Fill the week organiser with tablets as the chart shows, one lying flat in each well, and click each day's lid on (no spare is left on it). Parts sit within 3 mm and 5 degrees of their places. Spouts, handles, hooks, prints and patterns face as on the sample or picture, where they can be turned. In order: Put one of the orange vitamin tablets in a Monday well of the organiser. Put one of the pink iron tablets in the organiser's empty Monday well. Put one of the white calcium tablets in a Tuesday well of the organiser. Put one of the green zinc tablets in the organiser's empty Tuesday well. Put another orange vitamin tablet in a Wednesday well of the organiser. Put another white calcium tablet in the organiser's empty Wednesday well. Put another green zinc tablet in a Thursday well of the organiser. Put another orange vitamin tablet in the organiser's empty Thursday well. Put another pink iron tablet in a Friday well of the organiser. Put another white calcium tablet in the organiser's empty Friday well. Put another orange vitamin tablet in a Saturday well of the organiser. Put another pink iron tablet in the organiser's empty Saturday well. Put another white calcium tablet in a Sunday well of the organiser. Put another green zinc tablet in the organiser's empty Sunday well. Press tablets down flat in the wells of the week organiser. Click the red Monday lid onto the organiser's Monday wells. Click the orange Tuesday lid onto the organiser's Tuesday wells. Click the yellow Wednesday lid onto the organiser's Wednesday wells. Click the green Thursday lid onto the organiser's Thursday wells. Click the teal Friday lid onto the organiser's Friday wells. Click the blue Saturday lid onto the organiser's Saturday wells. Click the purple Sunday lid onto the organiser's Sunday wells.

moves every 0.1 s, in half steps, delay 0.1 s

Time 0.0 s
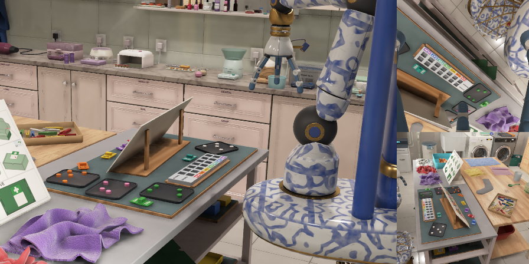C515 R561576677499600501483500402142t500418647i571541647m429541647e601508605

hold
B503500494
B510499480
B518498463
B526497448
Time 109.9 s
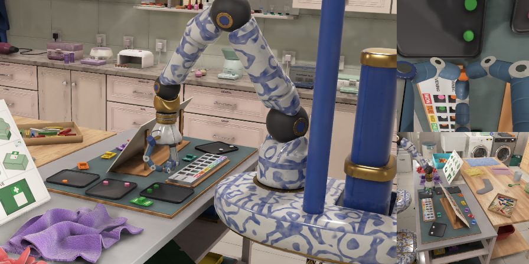C515 R482637644499600500443499582009t500488631i511506632m489506631e519517599

R569504588501502498500e496496552
R560506597e483504559
R550506603e474512563
R542506605e470518568
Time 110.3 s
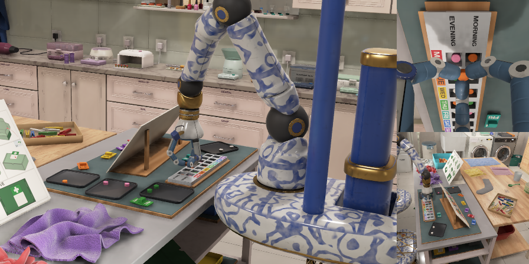C515 R497638662499600499443500582009t500488631i511506632m489506631e519516611

R539506608e470524570
R536508604502500501500e472528571
R533512598
R528514582
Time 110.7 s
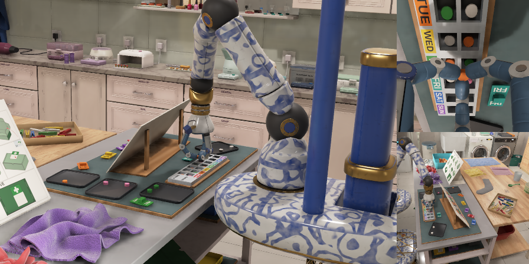C515 R506639685500600499443501582009t500488631i511506632m489506631e513521626

R523518564
R513522536
R505522516
R501514503
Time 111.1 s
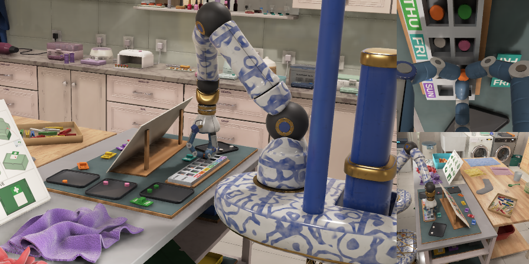C515 R511643699500600499443501582009t500488631i511506632m489506631e509527638

hold
hold
R499500502m509495495
hold
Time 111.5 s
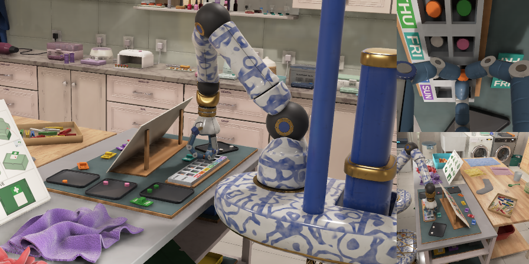C515 R511644699500600500443500582009t500488631i511505631m489505631e509527639

hold
hold
R500500500
hold
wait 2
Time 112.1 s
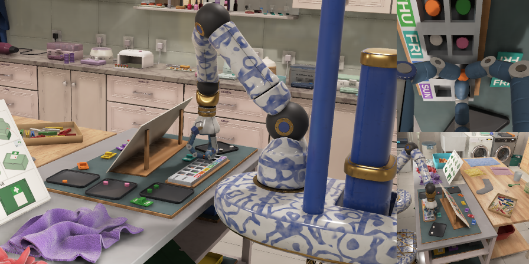C515 R511644700500600500443500582009t500488631i511505632m488505631e509527639

hold
Rt500503498i495498497m505498497
Rt500499500i499500500m501500500
Ri501500500m499500500
Rt500498500i501501500m499501500
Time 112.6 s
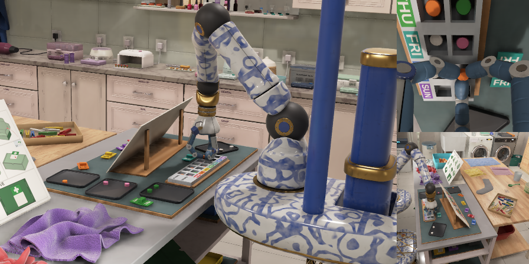C515 R511644700500600500443500582010t500487631i512506632m488505632e509527639

Rt500498500i502501500m498501500
Rt500497500i502502500m498502500
Rt500496500i505504500m495504500
Rt500496501i505504501m495504501
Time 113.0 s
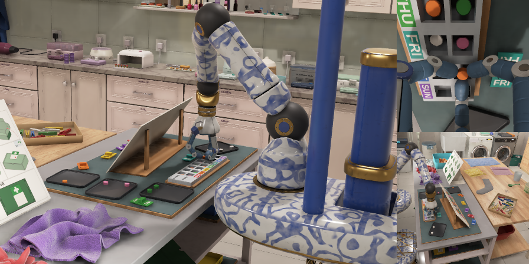C515 R511644699500600500443500582015t500484632i514507632m486507631e509527639

Ri505504501m495504501
Rt500498501m496504502
Rt500498501
Rt500498501i501501501
hold
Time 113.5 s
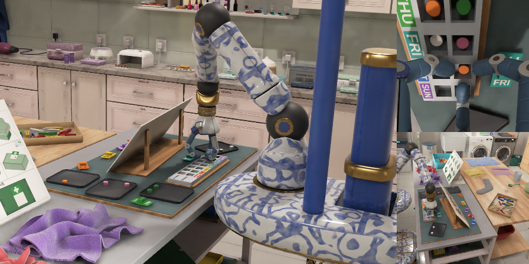C515 R511644699500600500443500582026t500480632i519511632m481511632e509527639

Rt500501500i499499500m501499500
R499496497t500505498i494497497m506497497
R497486487500502500500t500508496i490494494m509494495
R489478465500506500500t500498501i500500501m500500501
R475478435500510500500
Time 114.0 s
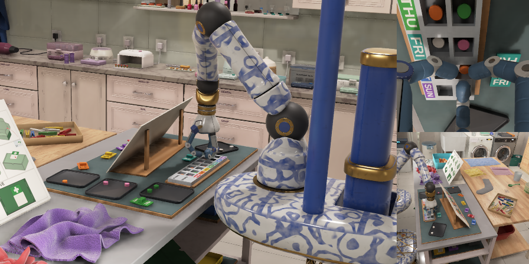C515 R510642698500600500444500583013t500486630i512507629m487507629e510526637

R465482412501512498500
R460488403503514499500e512476416
R460492398502516501500e514482417
R460494398500516500500
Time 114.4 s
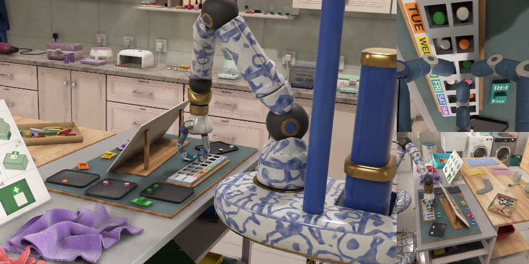C515 R503639679500600502452498588023t500480633i517510632m483510632e513520622

R460492398500516500500
R461492401501516498500
R459494400501516498500
R458494399500516500500e522502423
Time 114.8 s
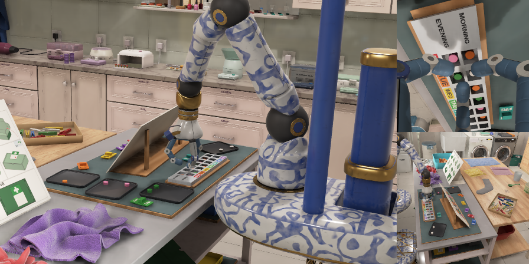C515 R494637658500600503464497593024t500480633i517510633m483510632e518517606

R455494400500516500500
R449492406500516500500
R435492426502516501500
R414494453501516503500
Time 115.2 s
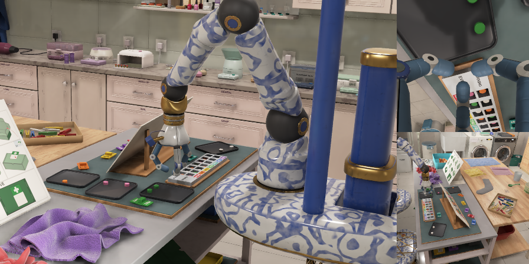C515 R483636637500600505475496597024t500480633i517510633m483510632e522519589

R402496485499514502500
R396496514500516500500e433552490
R399500534501516503500e427556503
R408508543501514503500
